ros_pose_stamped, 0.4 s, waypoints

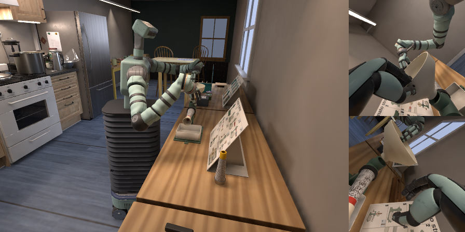R 385 -337 266, 32 17 -93, 48 82 32, 35, tips 12 15 104, 20 64 106, 6 63 105. L 402 -65 307, -11 -50 -86, 20 83 -51, 0, tips 13 -34 103, 19 -42 105, 6 -42 105. Base. Camera 186 -1373 598, 7 93 -37, 100 -6 2
right_pose: {position: {x: 0.3851, y: -0.3369, z: 0.2657}, orientation: {x: 0.272, y: 0.944, z: 0.131, w: 0.133}}
right_gripper: {position: 0.0353}
right_thumb: {thumb_x: 0.0123, thumb_y: 0.0153, thumb_z: 0.1044}
right_index: {index_x: 0.0201, index_y: 0.0636, index_z: 0.1056}
right_middle: {middle_x: 0.0058, middle_y: 0.0628, middle_z: 0.1049}
left_pose: {position: {x: 0.4020, y: -0.0645, z: 0.3070}, orientation: {x: -0.113, y: -0.957, z: 0.265, w: 0.029}}
left_gripper: {position: 0.0000}
left_thumb: {thumb_x: 0.0127, thumb_y: -0.0337, thumb_z: 0.1030}
left_index: {index_x: 0.0194, index_y: -0.0424, index_z: 0.1051}
left_middle: {middle_x: 0.0055, middle_y: -0.0423, middle_z: 0.1050}
base: {forward: 0.0000, left: 0.0000, turn_left: 0.000}

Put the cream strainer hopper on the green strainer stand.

right_pose: {position: {x: 0.3854, y: -0.3366, z: 0.2657}, orientation: {x: 0.272, y: 0.944, z: 0.130, w: 0.133}}
right_thumb: {thumb_x: 0.0124, thumb_y: 0.0147, thumb_z: 0.1043}
right_index: {index_x: 0.0201, index_y: 0.0635, index_z: 0.1057}
right_middle: {middle_x: 0.0058, middle_y: 0.0630, middle_z: 0.1049}
left_pose: {position: {x: 0.4033, y: -0.0649, z: 0.3048}, orientation: {x: -0.113, y: -0.957, z: 0.266, w: 0.029}}
left_thumb: {thumb_x: 0.0179, thumb_y: -0.0678, thumb_z: 0.0810}
left_index: {index_x: 0.0136, index_y: -0.0213, index_z: 0.0928}
left_middle: {middle_x: 0.0023, middle_y: -0.0215, middle_z: 0.0900}
